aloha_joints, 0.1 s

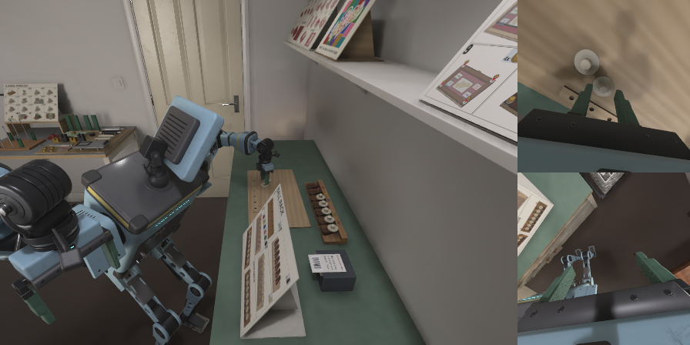R joints 33 136 30 91 140 -109 23, 376 -381 385, 0 0 -100, 0 -100 0, 110. L joints 117 118 -81 120 -87 93 57, 258 578 44, -2 2 -100, 81 -59 -2, 40. Torso joints 309. Base. Camera 794 -489 793, -41 76 -51, 88 47 0
[2.044, 2.052, -1.412, 2.099, -1.510, 1.616, 0.990, 0.37, 0.574, 2.367, 0.524, 1.591, 2.438, -1.905, 0.404, 1.00, 0.309, 0.000, 0.000, 0.000]

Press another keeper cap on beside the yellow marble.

[2.029, 2.054, -1.448, 2.103, -1.529, 1.568, 0.990, 0.37, 0.575, 2.367, 0.524, 1.592, 2.438, -1.905, 0.404, 1.00, 0.309, 0.000, 0.000, 0.000]
